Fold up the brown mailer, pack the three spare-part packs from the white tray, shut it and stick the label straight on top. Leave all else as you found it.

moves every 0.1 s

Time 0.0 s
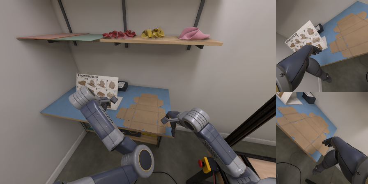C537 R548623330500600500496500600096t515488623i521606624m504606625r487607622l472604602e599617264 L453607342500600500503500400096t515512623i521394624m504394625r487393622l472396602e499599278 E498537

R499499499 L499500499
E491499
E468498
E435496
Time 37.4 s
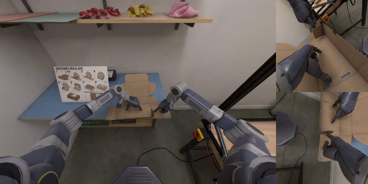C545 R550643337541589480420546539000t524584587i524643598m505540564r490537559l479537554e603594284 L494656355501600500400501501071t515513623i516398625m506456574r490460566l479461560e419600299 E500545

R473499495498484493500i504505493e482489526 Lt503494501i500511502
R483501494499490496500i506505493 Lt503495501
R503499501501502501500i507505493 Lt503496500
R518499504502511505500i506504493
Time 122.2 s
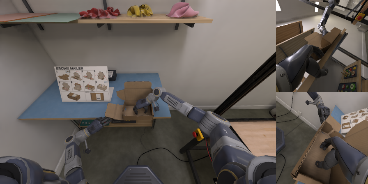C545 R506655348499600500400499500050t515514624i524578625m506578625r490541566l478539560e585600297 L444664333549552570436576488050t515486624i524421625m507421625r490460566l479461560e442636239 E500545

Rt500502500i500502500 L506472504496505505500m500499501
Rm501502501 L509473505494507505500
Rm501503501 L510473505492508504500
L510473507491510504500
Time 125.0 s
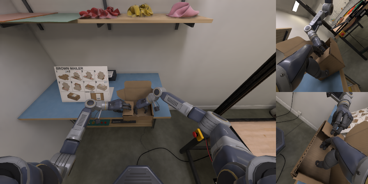C545 R506655348499600500400499500051t515514625i524580626m506580626r490541566l478539560e585600296 L478646347553581525416555499061t515491624i524413625m506415625r490460566l479461560e417626263 E500545

Ri501501500 L500501500i500501501
Rm500501501 Li500502501
Lt500498501i500500501
L500503500500500503500t500494501i500499500
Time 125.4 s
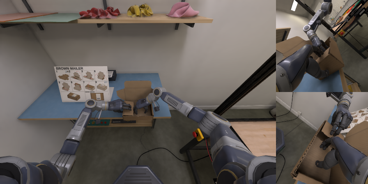C545 R506655349499600501400499500051t515514625i524580626m506580626r490541566l478539560e585600296 L478646347552582526416554499061t515490624i524413626m506415625r490460566l479461560e417626263 E500545

Ri500500499 L500506499500500507500i500498500
L501506499500500510500i500498500
L501504500500500510500t499497500i500499500
Rm500501500 L500503500499500510500t499497500i500498500
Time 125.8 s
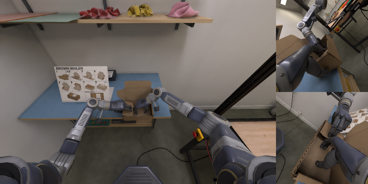C545 R506655348499600501400499500051t515514625i524580625m506580625r490541566l478539560e585600296 L477648346540588526409542499057t515484625i524410626m506415625r490460566l479461560e416625263 E500545

Rt498503500 L500503500499500510500
L500504500500500510500t500497500
L500503500500500510500t500497500i500498500m500501500e493494506
Rm500500501 L500503500500500510500t500497500m500501500
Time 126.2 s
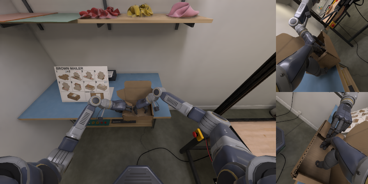C545 R506655348500600501400500500051t515514625i524580625m506580625r490541566l478539560e585599296 L477649346527593525404528499055t515481625i524408626m506414625r490460566l479461560e414623266 E500545

L499503500500500510500t500497499
Ri499499501 L500503500500500510500t500496499i500498499m500501500
Rt498504499 L500502500500500510500
L499502500500500510500i500499500m500501500
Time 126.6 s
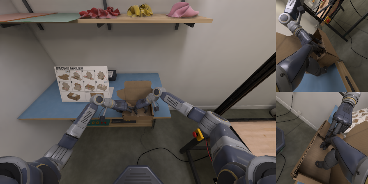C545 R506655348499600501400499500050t515514624i524579625m506580625r490541566l478539560e585599296 L476650347512596526401513500052t515477624i524406625m506414625r490460566l479461560e412621269 E500545

Rm501500501 L498503500499500510500m500501500
Rt499503500 L498503500499500510500m500500501
L498503499500500510500t500503500m500500501
L498504499500500509500t500496499i500504500m500504499r500500499l500500499
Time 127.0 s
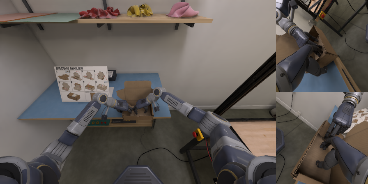C545 R506655348499600500400499500050t514515624i524579626m506580625r490541566l478539560e585600296 L475651346498597526400499499054t515478624i524406626m506413626r490459566l478461560e411618273 E500545

Rt500503500m501500501 L498504500499500509500m500505499l500500498
L498504500499500508500r500500498
L498503499m500504500l501499498
Lt500498500i500501500m500504500
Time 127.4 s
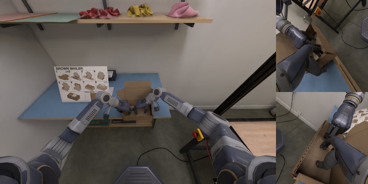C545 R506655348499600500400499500050t515515624i524579626m506580625r490541566l478539560e585600296 L474651346490596526401490500046t515473623i524410626m506416625r490459563l479461558e410616276 E500545

hold
Rt500502501 Li500502500m500504500
Lt500499500m500504500
Lt500499500i500502500m500504500
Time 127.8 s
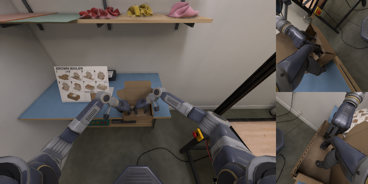C545 R506655348499600501400499500049t515515625i523579626m507580626r490541566l478539560e585600296 L474651346490596526401490500043t515472623i524412626m506417625r490459563l479460557e410616276 E500545

Ri500500499m500499500 Lt500498500m500504500
Lm500505499
Rt500501500 Li500501500
L498501500t500499500i500502500
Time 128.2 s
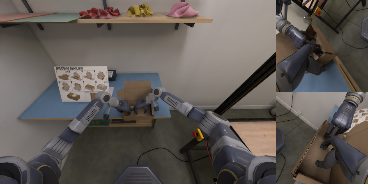C545 R506655348500600501400500500049t515515625i523579625m507580625r490541566l478539560e585599296 L474651346490596526401490500040t515470623i524413625m506418625r490459563l479460557e410616276 E500545

Lt500499500m500505500
Ri500500501 L498500500t500499500
Lt500499500i500501500
Rt500501500 L499500500t500499500i500501500m500505499
Rm499499501 L499499500t500499500i500502500
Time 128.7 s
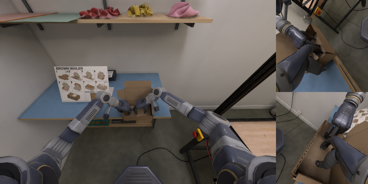C545 R506655348500600501400500500049t515515625i523579626m507579625r490541566l478539560e585599296 L474651346490596526401490500037t515469623i524414625m506419625r490459563l479460557e410616276 E500545

Lt500499500m500505499
Rt500501500 L499499500t500499500
Ri501501500 Lt500499500m500505500
Lt500499500i500501500
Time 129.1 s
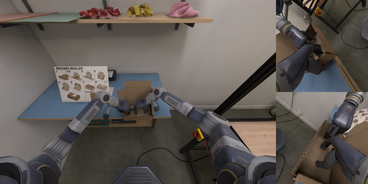C545 R506655348499600501400499499049t515514625i523579626m506579625r490541566l478539560e585600296 L474651346490596525401490500035t516468623i524415625m506420625r490459563l479460557e410616276 E500545

Lt500499500m500505499
Rt500501499 Lt500499500i500502500m500505499
Lt500499500
L500499500t500499500m500505499
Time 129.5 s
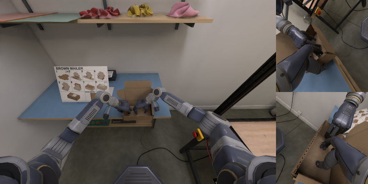C545 R506655348499600501400499499050t515514624i524579625m506579625r490541566l478539560e585600296 L474651346490596525400490500033t516466623i524417625m506421625r490459563l479460557e410616276 E500545

Lt500499500m500505499
Rt501501501i500502500m500501501 L499498499t500499500i500501500m500505499
Rm500501500 Lt500499500i500501500
L499499500
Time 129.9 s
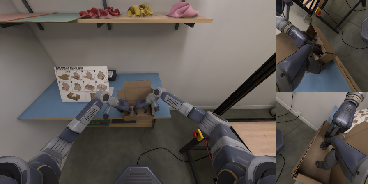C545 R506655348499600501400499499050t515514624i524580625m506579625r490541566l478539560e585600296 L474650346490596525400490499030t516465623i524418625m506422625r490459563l479460557e410616276 E500545

L500499500t500499500i500501500
L500499500m500505500
Li500501500
Lt500499500i500501500m500505499
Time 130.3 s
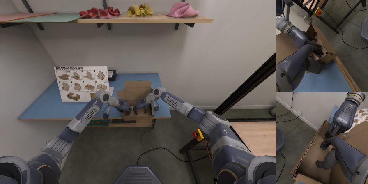C545 R506655348500600500400500499050t515515624i524580625m506580625r490541566l478539560e585599296 L474650346490596525400490500029t516464623i524419625m506423626r490459563l479460557e410616276 E500545

Li500501500m500505499
Ri501500500m500500501 Li500501500
Ri500499500 Lt500499500i500501500m500505499
Lt500498500i500501500
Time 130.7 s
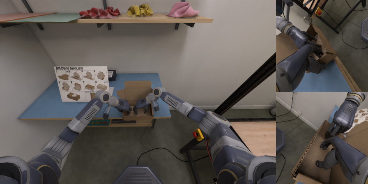C545 R506655348500600501400500499050t515514624i524580625m506579625r490541566l478539560e585599296 L474650346490596525400490500027t516464623i524420626m506424625r490459563l479460557e410616276 E500545

L499499500i500501500m500505499
L500498500i500502500m500506499
hold
L500499500t500497499i500502500
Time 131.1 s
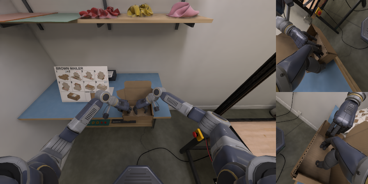C545 R506655348500600501400500499050t515514624i524580625m506579625r490541566l478539560e585599296 L474649346490596525400490500025t516463623i524421626m507425625r490459563l479460557e410616277 E500545

Lt500495499i500502500m500506499
L499498500t500494498i500503500m500507499r500500499l500500499
Lt500493497i500503499
Ri499500500m499501501 L500498500t500492497i500504499m499508498
